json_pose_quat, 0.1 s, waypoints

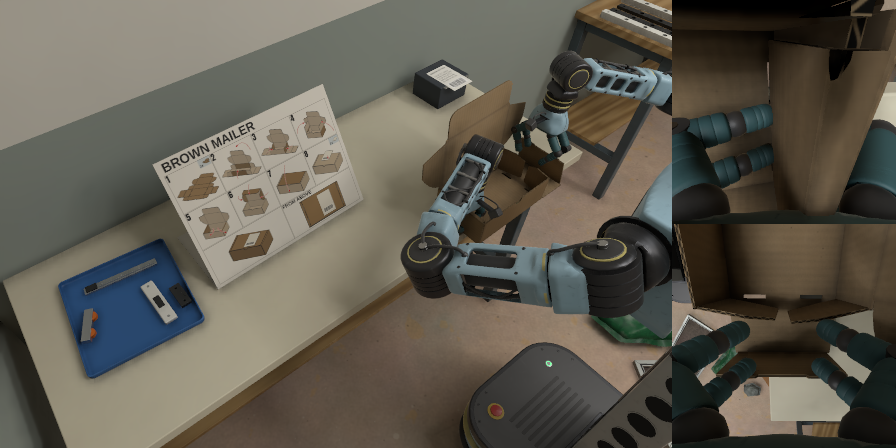R 429 -139 891, 0 13 -99, 100 2 0, 50, tips 18 -33 120, 19 33 121, -19 32 121, -19 -33 121. L 427 116 796, 0 16 -99, -1 99 16, 3, tips 19 6 108, 19 -13 107, -19 -13 107, -19 6 107. Base. Camera -35 801 1720, 53 -38 -75, -60 -80 -2
{"right": {"position": [0.429, -0.139, 0.891], "rotation": [0.047, -0.699, -0.712, -0.047], "gripper": 0.050, "thumb": [0.018, -0.033, 0.120], "index": [0.019, 0.033, 0.121], "middle": [-0.019, 0.032, 0.121], "ring": [-0.019, -0.033, 0.121]}, "left": {"position": [0.427, 0.116, 0.796], "rotation": [0.000, 0.005, -0.997, -0.080], "gripper": 0.003, "thumb": [0.019, 0.006, 0.108], "index": [0.019, -0.013, 0.107], "middle": [-0.019, -0.013, 0.107], "ring": [-0.019, 0.006, 0.107]}, "base": [0.000, 0.000, 0.000]}

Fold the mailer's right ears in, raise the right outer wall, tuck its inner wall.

{"right": {"position": [0.429, -0.138, 0.883], "rotation": [0.046, -0.699, -0.712, -0.046], "gripper": 0.090, "thumb": [0.019, -0.055, 0.131], "index": [0.019, 0.054, 0.131], "middle": [-0.019, 0.055, 0.131], "ring": [-0.019, -0.054, 0.131]}, "left": {"position": [0.427, 0.116, 0.794], "rotation": [-0.001, 0.005, -0.997, -0.076], "gripper": 0.000, "thumb": [0.019, -0.001, 0.101], "index": [0.019, -0.003, 0.100], "middle": [-0.019, -0.003, 0.101], "ring": [-0.019, -0.006, 0.095]}}
